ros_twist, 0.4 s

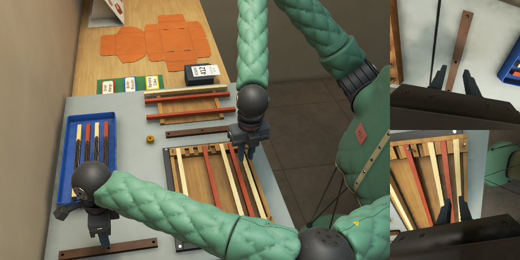R 557 -1 97, 0 1 -100, -99 -12 0, 19. L 979 189 77, 0 0 -100, -2 -100 0, 40. Camera 865 814 966, -14 -73 -67, -98 18 0

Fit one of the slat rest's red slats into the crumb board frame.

right_twist: {linear: {x: 0.091, y: -0.259, z: 0.007}, angular: {x: -0.01, y: -0.01, z: 1.22}}
right_gripper: {position: 0.028}
left_twist: {linear: {x: 0.001, y: -0.002, z: -0.001}, angular: {x: 0.00, y: 0.00, z: 0.00}}
left_gripper: {position: 0.040}
